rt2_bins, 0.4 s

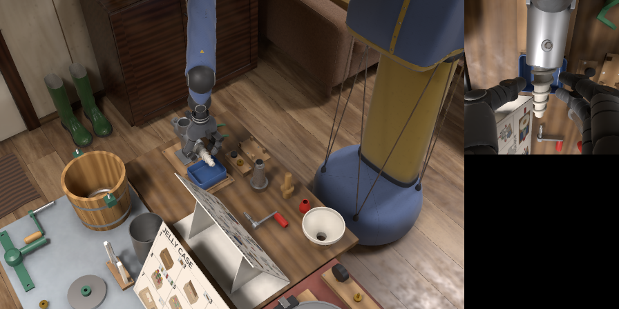R 857 -200 148, 0 -4 -100, -100 8 0, 52, tips 0 -38 176, 15 38 178, -15 36 178. Base. Camera 1585 859 1621, -41 -51 -76, -75 66 -3

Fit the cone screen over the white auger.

0 127 129 146 130 126 124 153 128 125 128 128 131 128 128 131 128 128 128 128
